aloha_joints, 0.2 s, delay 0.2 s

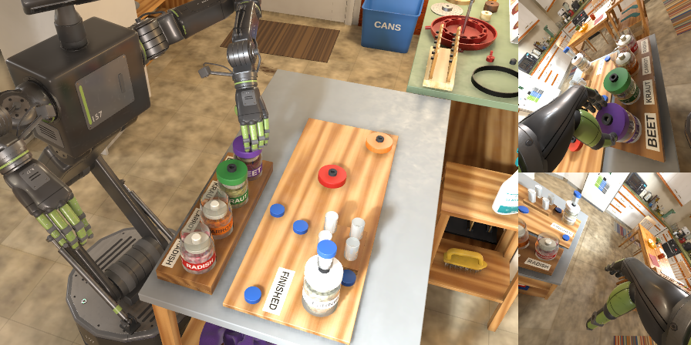R joints 51 83 -11 128 87 -97 39, 356 -351 282, 0 0 -100, 100 0 0, 96, tips 15 -12 123, 21 106 124, 4 106 125, -13 107 122, -28 104 102. L joints 118 67 -117 130 83 -46 23, 400 175 149, 3 -2 -100, -72 69 -3, 56, tips 14 -11 124, 20 -81 125, 4 -82 125, -13 -83 121, -28 -85 110. Torso joints 378. Base. Camera 1018 -668 991, -42 61 -68, 83 56 0
[2.067, 1.163, -2.048, 2.266, 1.449, -0.799, 0.404, 0.58, 0.014, -0.011, 0.124, 0.020, -0.081, 0.125, 0.004, -0.082, 0.125, -0.013, -0.083, 0.121, -0.028, -0.085, 0.110, 0.892, 1.453, -0.183, 2.231, 1.522, -1.691, 0.682, 1.00, 0.015, -0.012, 0.123, 0.021, 0.106, 0.124, 0.004, 0.106, 0.125, -0.013, 0.107, 0.122, -0.028, 0.104, 0.102, 0.378, 0.000, 0.000, 0.000]

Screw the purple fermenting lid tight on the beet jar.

[1.835, 1.116, -1.853, 2.011, 2.030, -0.923, -0.640, 0.59, 0.016, -0.012, 0.125, 0.021, -0.084, 0.126, 0.004, -0.082, 0.125, -0.013, -0.083, 0.121, -0.028, -0.085, 0.109, 0.919, 1.427, -0.192, 2.222, 1.513, -1.722, 0.681, 1.00, 0.015, -0.012, 0.123, 0.021, 0.106, 0.124, 0.004, 0.106, 0.125, -0.013, 0.107, 0.122, -0.028, 0.104, 0.102, 0.376, 0.000, 0.000, 0.000]
